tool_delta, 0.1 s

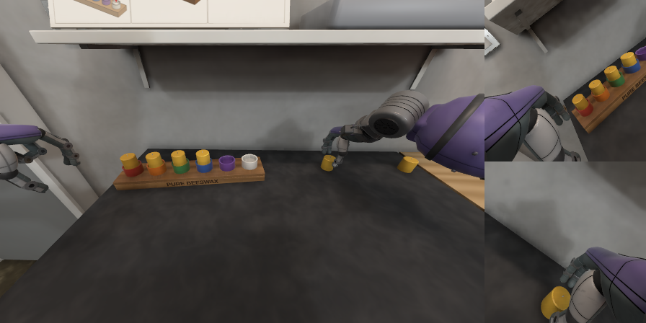R 288 288 439, 0 99 12, 1 -12 99, 49, tips 15 15 125, 24 79 125, 7 79 125, -10 41 66. L -374 203 253, 2 98 20, -9 20 -97, 52, tips 15 -13 124, 24 -80 125, 6 -80 126, -10 -40 66. Base. Head 0 35. Camera 335, 0 57 82, 100 0 0

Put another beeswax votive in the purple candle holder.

R500499511500500500501t500500500i500500500m500501500r500500500 L500500500500500500499i500501500m500500500r500500499 B500500500
